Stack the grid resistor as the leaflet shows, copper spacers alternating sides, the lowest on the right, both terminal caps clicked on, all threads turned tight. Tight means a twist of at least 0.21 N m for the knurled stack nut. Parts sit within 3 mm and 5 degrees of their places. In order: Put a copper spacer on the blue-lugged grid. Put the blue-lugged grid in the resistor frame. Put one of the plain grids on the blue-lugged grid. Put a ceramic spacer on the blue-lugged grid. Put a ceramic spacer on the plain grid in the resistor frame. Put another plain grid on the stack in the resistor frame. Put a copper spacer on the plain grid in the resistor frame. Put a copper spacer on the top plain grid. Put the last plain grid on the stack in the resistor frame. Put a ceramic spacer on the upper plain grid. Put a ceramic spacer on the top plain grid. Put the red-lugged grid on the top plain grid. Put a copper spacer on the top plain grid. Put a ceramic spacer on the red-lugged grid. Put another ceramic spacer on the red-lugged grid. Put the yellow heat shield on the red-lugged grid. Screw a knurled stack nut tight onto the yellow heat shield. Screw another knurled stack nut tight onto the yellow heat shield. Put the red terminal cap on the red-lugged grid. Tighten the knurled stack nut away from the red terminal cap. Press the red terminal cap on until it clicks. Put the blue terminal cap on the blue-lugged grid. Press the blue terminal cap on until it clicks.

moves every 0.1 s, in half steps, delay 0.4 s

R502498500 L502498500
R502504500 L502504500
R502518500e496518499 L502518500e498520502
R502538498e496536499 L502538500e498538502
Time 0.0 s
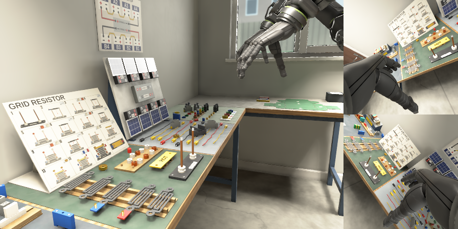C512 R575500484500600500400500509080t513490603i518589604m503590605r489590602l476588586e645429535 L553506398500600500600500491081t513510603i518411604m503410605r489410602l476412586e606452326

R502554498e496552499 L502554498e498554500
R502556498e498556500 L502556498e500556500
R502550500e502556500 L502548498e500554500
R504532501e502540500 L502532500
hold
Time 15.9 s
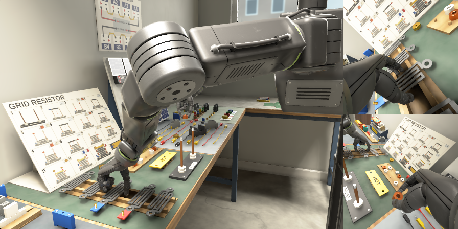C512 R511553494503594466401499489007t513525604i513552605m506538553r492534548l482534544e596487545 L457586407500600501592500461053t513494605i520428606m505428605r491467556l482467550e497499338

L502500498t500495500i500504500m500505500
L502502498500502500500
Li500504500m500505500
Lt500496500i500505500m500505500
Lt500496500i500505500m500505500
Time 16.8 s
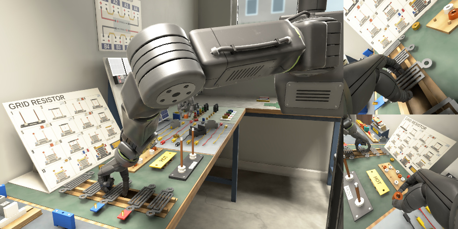C512 R512553494504594466401500488007t513525604i513552605m506538553r492534548l482534544e597487545 L457587407500600500592500460040t513488605i520435606m505435605r491467556l482467550e497500338

L502496500t502477495i499510498m500510497
L504484501t502475494i499511498m499511497r500500497l501500498
L507468506t502475493i499513497m499513496l501500498
L524454520i499514497r500500497
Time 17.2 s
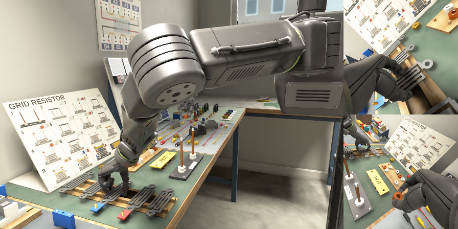C512 R512553494504594466401500488007t513525604i513552605m506538553r492534548l482534544e597487545 L457587407500600500592500460037t513487605i520438606m505437605r491467556l482467550e497500338

L543446536498500500500l500500498
L564438555r500500498l500500498e487474524
R502498500 L577434568
L586432576498500502500r500500498l500499498
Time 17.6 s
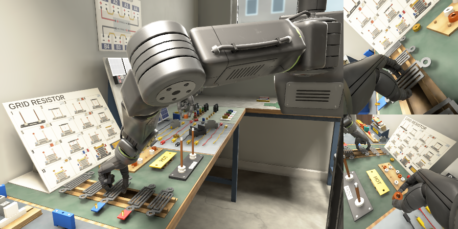C512 R512553494504594466401500488007t513525604i513552605m506538553r492534548l482534544e597487545 L457584408500600500592500460035t513485605i520438605m505438605r492467553l483467547e497499337

L588430576
L590430577498500502500
L590430577t501475493r500499499l500499499e477470579
L590430577498500500500e478454593
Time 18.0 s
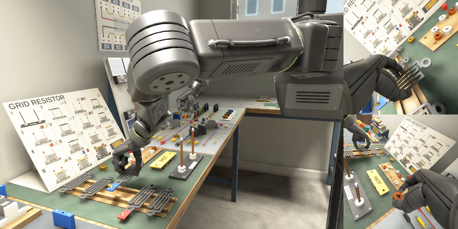C512 R512553494504594466401500488007t513525604i513552605m506538553r492534548l482534544e597488545 L466576415500600500592500460035t513485605i520438605m505438605r492467551l482467545e496495340

L589432579498500500500e482428611
L591438579498500500500e492408629
L593448581r500499499e509396649
L593466580498500502500e523398656
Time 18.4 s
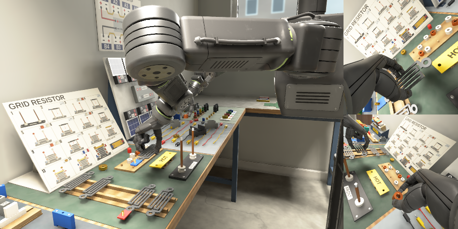C512 R512552495504594466401500488007t513525604i513552605m506538553r492534548l482534544e597488545 L482563429499600498592501460035t513485604i520438605m505438605r492467549l482466544e492492349

L590484575496500501500e533424650
L575500561e531458621
L556506545e528478590
L531506525e517490553
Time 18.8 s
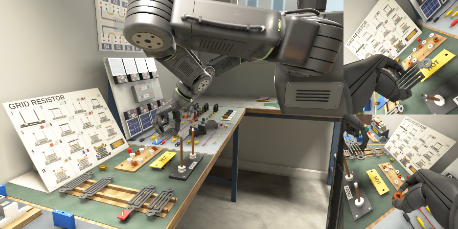C512 R512553495504594466401500488007t513525604i513552605m506538553r492534548l482534544e597487545 L495554441499600498592500460035t513485604i520438605m505438605r492466548l482465543e490478369

L516502510
hold
hold
hold
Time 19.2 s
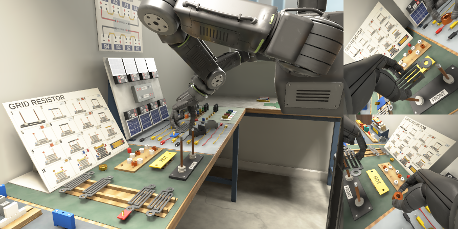C512 R512553495504594466401500488007t513525604i513552605m506538553r492534548l482534544e597487545 L508553453498600496592500460035t513485604i520438605m505438605r492465548l482465543e496469390

hold
hold
L499498496
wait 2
L501500496
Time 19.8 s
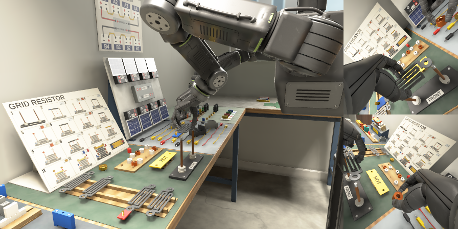C512 R512553495504594466401500488007t513525604i513552605m506538553r492534548l482534544e597487545 L509554454498600496592500460035t513485604i520438605m505438605r492465548l482465543e497468394

hold
Lt503475493r500499499
hold
Ll501502502
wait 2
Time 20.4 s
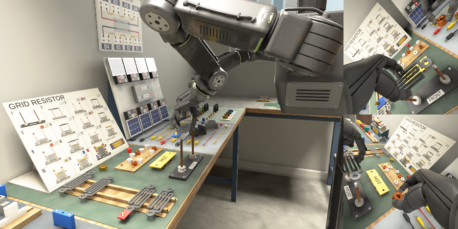C512 R512553495504594466401500488007t513525604i513552605m506538553r492534548l482534544e597487545 L509554453498600496592500460035t513485604i520438605m505438605r492465548l482465543e497468393

Rt502512497r500501499l500501499 Ll501501501
hold
hold
hold
hold
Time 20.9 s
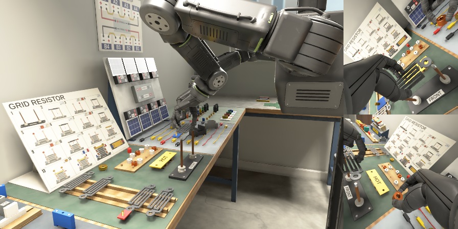C512 R512553495504594466401500488007t513525604i513552605m506538553r492534548l482534544e597487545 L509554453498600496592500460035t513485605i520438605m505438605r492465547l482467545e497468393

hold
hold
L506500501498500502500
L511504504495502503500
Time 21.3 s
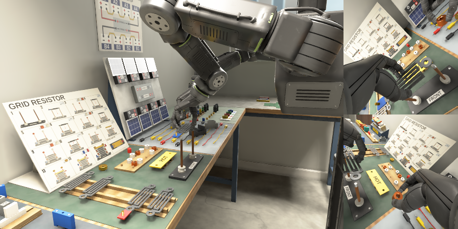C512 R512553495504594466401500488007t514525604i513552605m506538553r492535547l482535543e597487545 L509554453498600496592500460035t513485605i520438605m505438605r492465547l483468545e497468393

L511506504
L508508502
L504508499500500500500
L503510497
L501514496
L503520497
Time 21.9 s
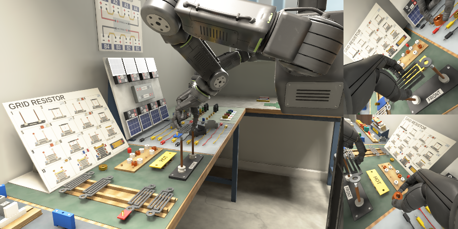C512 R512553495504594466401500488007t514525604i513552605m506538553r492535547l482535543e597487545 L510555454497600494591500460035t513485605i520438605m505438605r492465547l483468545e497468395

L503530497
L502544498
L500566498e499548524
L500588498e498562528
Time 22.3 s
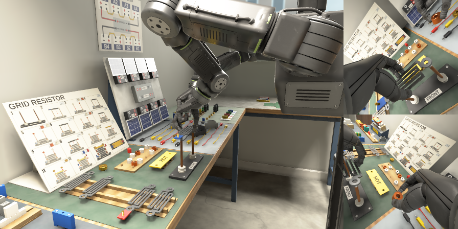C512 R512553495504594466401500488007t514525604i513552605m506538553r492535547l482535543e597487545 L510556454497600494591500460035t513485605i520438605m505438605r492465547l483468545e497470396

L501598496e500572531
L501596496e500574527
L503580497
L503560497
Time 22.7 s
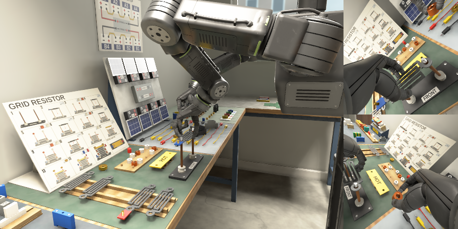C512 R512553495504594466401500488007t514525604i513552605m506538553r492535547l482535543e597487545 L511562454497600494591500460035t513485604i520438605m505438605r492465547l483468545e496475399

L503534497
hold
hold
hold
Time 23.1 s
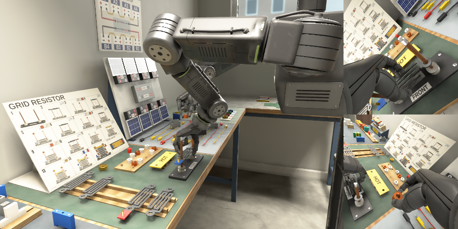C512 R512553495504594466401500488007t514525604i513552605m506538553r492535547l482535543e597487545 L510579454497600494592500460035t513485604i520438605m505438605r492465547l483468545e496486403

hold
Lt501487498i499507499m500507498
R501498494 Lt500499500i500501500m500501500
R506498481502506500500 L500498498t500501500i500499500m500499500
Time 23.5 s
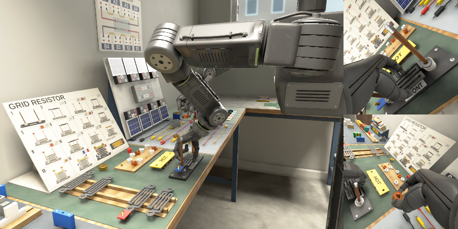C512 R512553495504594466401500488007t514525604i513552605m506538553r492535547l482535543e597487545 L511583454497600494591500460035t513485604i520438605m505438605r492465547l483468545e497490404

R510498463502514500500 L500496498t500501500i500498500m500498500
R518500436500526500500 L500484498t500501500i500498500m500498500
R522500417500534500500t500513496r499501500 L496472499t500502500i500498500m500497500
R523498405500540500500 L478462499t500507500i500493500m500492500r500500502l500500501
R520496406500540502500 L453460498502500500500t499506500m500493500r500501503l500500503
R517494422497534503500 L421460495502500498500r500502506l500500502e476480431
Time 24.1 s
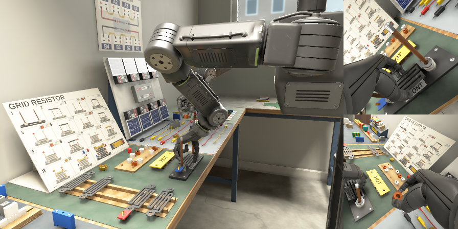C512 R512553493503594466400500491007t514525604i513552605m506538553r492535547l482535543e596487545 L511583454497600494591500460039t513487605i520436606m505436606r492465547l483468545e496490404

R513496439497526503500 L399458486t499501500r500501505e469498405
R508498463498516502500 L395454463504500499500l500500501
L405452437r500500502
L430448409504498501500t500499500l500500501
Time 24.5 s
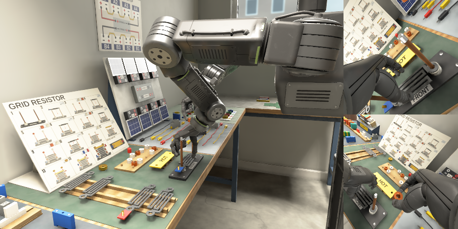C512 R516553479497594467401501511007t513525604i513552605m506538553r491536547l482535543e591491544 L508579454497600494591500460050t513493605i520430606m505429606r492465549l483468546e496486401

L450446393504498499500r500500502l500500501e497468362
L464446382e507482346
R502498498 L469446379e518500330
L471448377502500498500l500499501e534506333
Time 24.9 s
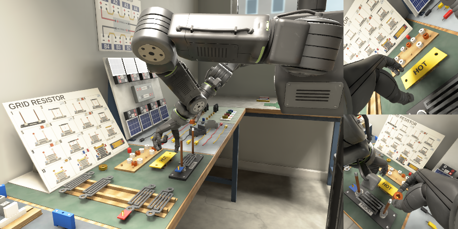C512 R517553472492594466403500522007t513525604i513552605m506538553r491536547l482535543e585494542 L491572450498600496591500460053t512494605i520429606m505428606r492466554l482468548e491484385

L471448379e549514332
L474450384502500498500e561520339
L475452390e570528358
L481462410502498498500e563518389
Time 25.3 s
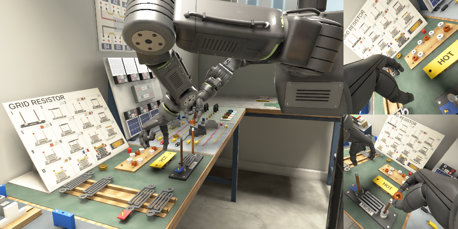C512 R517553472492594466403500523007t513525604i513552605m506538553r491536547l482535543e585494542 L484563432499600498592500460052t513493605i520429606m505428606r492466555l482468549e491480360

L486472432e551512423
L492482461
R502500500 L496492481
hold
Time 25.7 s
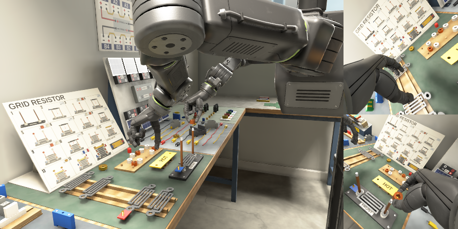C512 R517552471492594466403500523007t513525604i513552605m506538553r491536547l482535543e585493542 L479555413500600499592500460052t513493605i520429606m505428606r492466556l482467550e500483333

hold
hold
hold
hold
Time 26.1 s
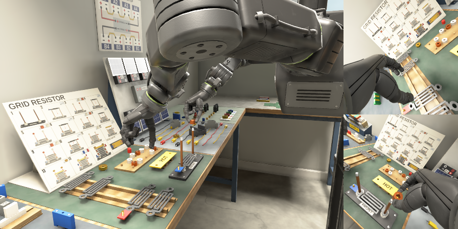C512 R517553471492594466403500523007t513525604i513552605m506538553r491536547l482535543e585494542 L476551405500600500592500461052t513493605i520429606m505428606r492466556l482467550e507484323

Rt502513496 L504498501
hold
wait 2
R502502490 L511518494t500498500i500502500m500503500
R503506484 L521540486t500497500i499501500m500502500
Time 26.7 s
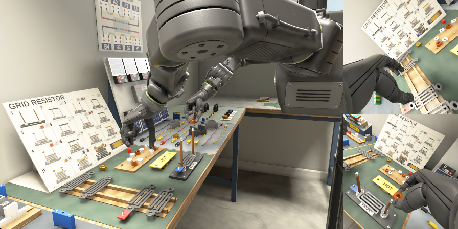C512 R517552471492594466403500523007t513525604i513552605m506538553r491536547l482535543e584494542 L476551404500600500592500461052t513493605i520429606m505428606r492466556l482467550e507484323

R503508484 L536572475t501489499i499505499m500506499r500500498l500500499e510548484
R502508490 L548596467t500499500i500501500m500501500r499500500l501500500
R501508496e498506500 L556610461e519570478
R502510498e492502498 L557608461r500500501e521564480
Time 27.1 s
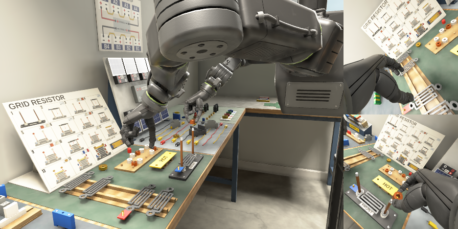C512 R517553471492594466403500523007t513525604i513552605m506538553r491536547l482535543e584494542 L477551405500600500592500461051t513493605i520429606m505429606r492466556l482467550e507485323

R502514500 L548592467e515550487
R502520500 L536570475
R502532500 L522542484
R502544500500502500500 L512520492
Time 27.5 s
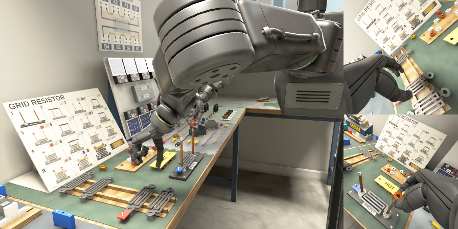C512 R517554469492594466403500523007t513525604i513552605m506538553r491536547l482535543e582495542 L483565400500600500592500461045t513489605i520431606m505431605r491466555l483467550e508493320

R502566498
R502584500
R502596498e488554489
R502594500
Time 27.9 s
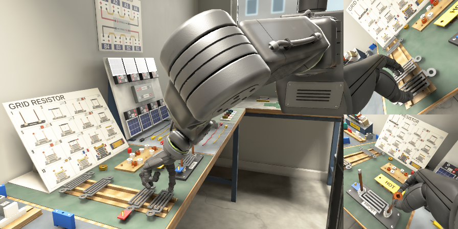C512 R517556469492594466403500523007t513525604i513552605m506538553r491536547l482535543e582496541 L489578396500600500592500461047t513490605i520431606m505431606r492466556l483467550e511500318

R504578501
R504556501
R504532501
hold
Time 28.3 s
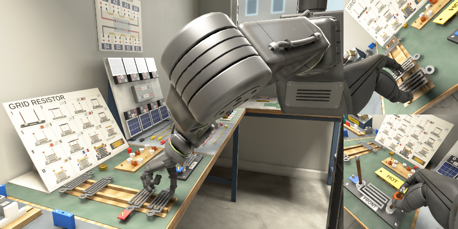C512 R517568469492594466403500523007t513525604i513552605m506538553r491536547l482535543e580504540 L490579395500600500592500461047t513491605i520431606m505431606r492466556l483467550e511500318

hold
hold
hold
Rt501506498i501494498 L504510501
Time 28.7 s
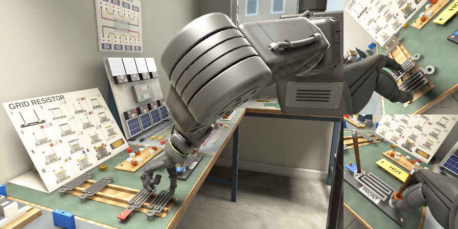C512 R517581469492594466403500523007t513525604i513552605m506538553r491536547l482535543e580510539 L490579395500600500592500461047t513491605i520431606m505431606r492466556l483467550e511501318

Rt499500500i500499500 L504522499
Rt500499500i500501500 L504532499
R502498500t500499500i500502500 L502534498e499524506
R501486506t500498500i500502500 L502530500
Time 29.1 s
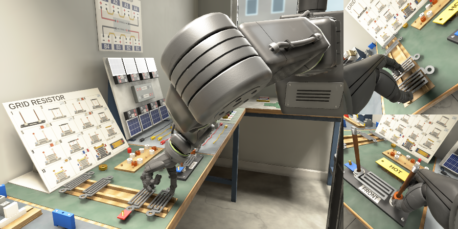C512 R517581469492594466403500523007t513525604i513552605m506538553r491536547l482535543e580511538 L490579395500600500592500461047t513491605i520431606m505431606r492466556l483467550e511501318

R499474516500498500500t500497500i500502500 L502522500
R488472538500496500500t500492500i500508500m500499503r500500501l500499503
R471482559500492500500t500489500i500512500m500500505r500498505
R440494567500486500500m500500505r500499504l501498505e493456505
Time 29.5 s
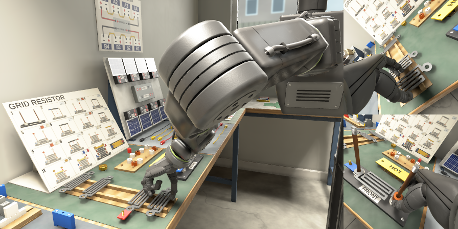C512 R517581469492594466403500523010t513523604i513554605m506538553r491536547l482535543e579511538 L490584395500600500592500461047t513491605i520431606m505431606r492466556l483467550e510503319

R413502563500484500500m500500505e459454491 L502500500
R385504549502482500500m500499504r501499503l500500502
R369506537502482500500m500499503l500500501
R363504528502482500500m500500502r500499503l500500501
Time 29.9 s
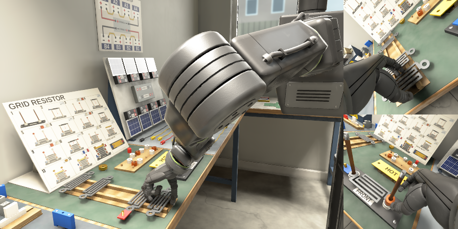C512 R515578474493594466402500521021t513516604i513562605m506537556r491535549l481534545e582507540 L490586395500600500592500461047t513491605i520431606m505431606r492466556l483467550e510505320

R368502523500482502500l500500501
R388500517500486502500l500500501
R415498514502490502500
R449496509l501500501
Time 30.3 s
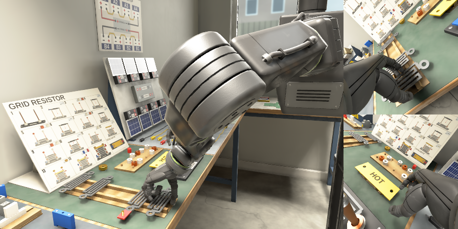C512 R499579483497594466401501511028t513511604i513567605m506536561r492534553l482533548e573499538 L490587395500600500592500461047t513491605i520431606m505431605r492466556l483467550e510505320

R476494507
R493496503502500502500
hold
hold
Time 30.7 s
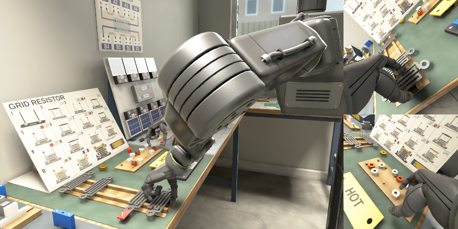C512 R480580486500594465400501502028t513511604i513567605m506537562r491533555l482533549e555490526 L490587395500600500592500461047t513491605i520431606m505431605r492466556l483467550e510505320

hold
hold
R503512497t500505500i500495500 L502498500500502502500t500495500i500504500m500505500
R504522493
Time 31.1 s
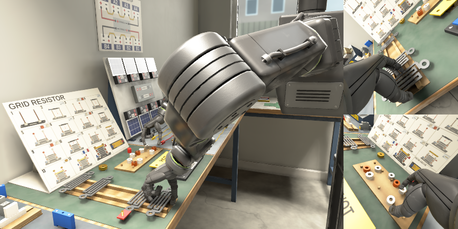C512 R476579487500594466400500501028t513511604i513567605m506537562r491533555l482533550e551488522 L490587395500600500592500461047t513491605i520431606m505431606r492466556l483467550e510505320

R504532489t500505500i500495500 Lt500495500i500505500m500505500
R504534489t500504500i500495500 Lt500496500i500505500m500506500
R504530489t500504500i500496500 Lt500499500i500506500m500501500
R502522492t500504500i500496500 Lt500495499i500503499m500502499
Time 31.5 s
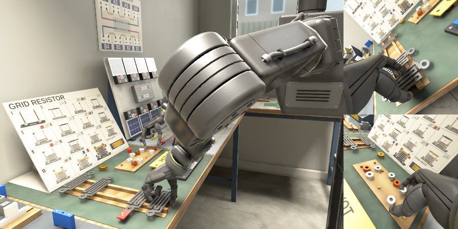C512 R476580487499594466400500501025t513513604i513565605m506537562r491533555l482533550e551489523 L490587395500600500592500460043t513488605i520433606m505433606r492466556l483467550e510505320

R501512494t500504500i500496500 Lt501485497i499506499m500506498r500500498l500500498
Rt500504500i500496500 Lt502476494i499509498m500510497
Rt500504500i500495500 Lt502475493i499511497m500511496r500500497l500500498
Rt500504500i500495500 L502496500t502475493i499513497m499513496l500500498
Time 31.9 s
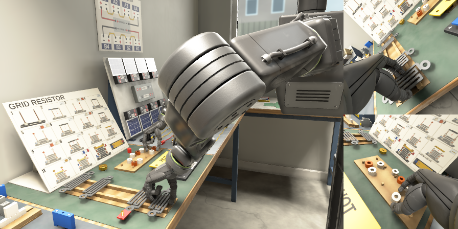C512 R476585485499594466400500501017t513518604i513559605m506537562r491533555l482533550e552495523 L490587395499600500592501460038t513487605i520437606m505436606r492466556l483467550e510505319

Rt499504500i500495500 L502484500r500500498
R504496499t499500500i500499500 L500466502r500500498l501500498
R507482497t500505498i501495498 L490440510m500513496r500500498
R510466492t502511497i502490496m500500497r500500498l500500498 L478418518498500500500
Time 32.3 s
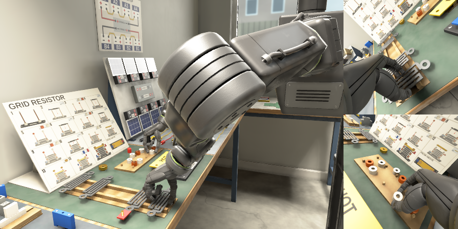C512 R476587485499594466400500501010t513523605i513554605m506537562r491533555l482533550e552497523 L490587395499600500592501460035t513484604i520437605m506437605r492466553l482467548e510505319

R523448470500504500500t502514496i502487496 L467396528r500500498l500500498
R538434449500508500500r500500497 L463386531e485450511
R553422427500512500500m500500497l501500498 L462384533e484452515
R561412417500512500500i502488496r500500498 L463390531r499499498l500499499
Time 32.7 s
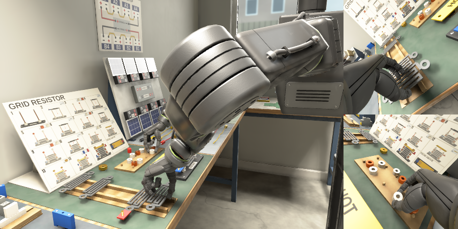C512 R477585484499594466400500501008t512524604i513552605m506537562r491533555l482533550e552497523 L489581396499600500592501460035t513484604i520437605m505437605r492466551l483467546e511503318

R565408410500514500500m500500497r500500498l501500498 L470410526
R567408406498514500500 L477434520
R568408404498514500500m500500498r500500498l500500498e493478496 L487460512
R568412402500514500500e481472486
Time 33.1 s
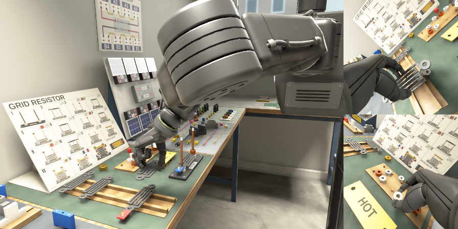C512 R482575476498594466400500506007t513524604i513551605m506537558r492533552l482533547e557496528 L483563401500600499592500460035t513484604i520437605m505437605r492466549l482467544e510496319

R571428401500514500500m500500498r500501498l500500498e465476472 Le497498505
R571450399500512500500e455488464
R562474413498510500500e455500462 L502496500500500502500
R549494433498508500500m500501499r500501499l500501499
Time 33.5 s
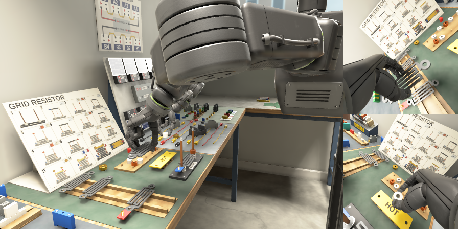C512 R493560461495594466401500514007t513525604i513551605m506537555r492533550l482533545e560494530 L479553404500600499592500460035t513484604i520437605m505437605r491466548l482466543e508492320

R529500459
R516502481500502500500
hold
Rr500501499l500501500
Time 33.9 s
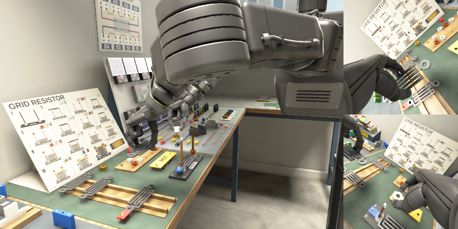C512 R503552445492594467402500521007t513525604i513551605m506537554r492534549l482533544e554491525 L479552404499600499592500460035t513484604i520437605m505437605r491466548l482466543e508491321

hold
R502498500
Lr500499499l501502502
hold
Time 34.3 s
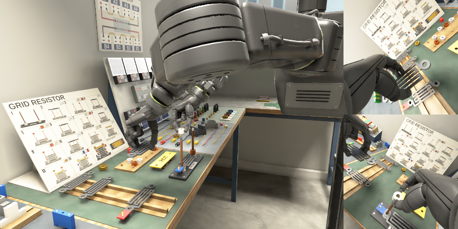C512 R505552442492594467403500523008t513525604i513551605m506538553r492535548l482534543e551493522 L479552404499600499592500460035t513484604i520437605m505437605r491466548l482466543e508491321

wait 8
R502508500
R502516502
R502524502
R502528502
R502534500
R504546501e498528498
